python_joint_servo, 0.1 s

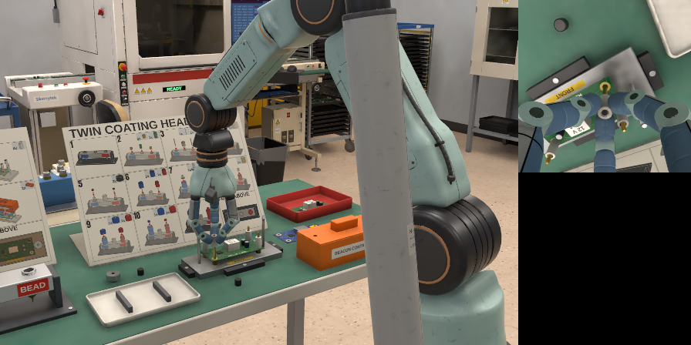R joints 1 16 106 0 48 -17, 445 -11 936, 0 0 -100, 96 27 0, 7, tips 0 -12 146, 11 6 145, -9 6 145. Torso joints 227. Base. Camera -362 715 1394, 66 -70 -29, -73 -69 0
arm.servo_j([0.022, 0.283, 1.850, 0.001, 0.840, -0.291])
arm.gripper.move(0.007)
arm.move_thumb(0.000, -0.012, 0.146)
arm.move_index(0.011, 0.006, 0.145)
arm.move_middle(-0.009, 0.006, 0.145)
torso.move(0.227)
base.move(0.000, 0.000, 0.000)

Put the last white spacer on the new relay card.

arm.servo_j([0.020, 0.306, 1.862, 0.001, 0.804, -0.289])
arm.gripper.move(0.000)
arm.move_thumb(0.000, -0.005, 0.143)
arm.move_index(0.002, 0.000, 0.140)
arm.move_middle(-0.002, 0.001, 0.141)
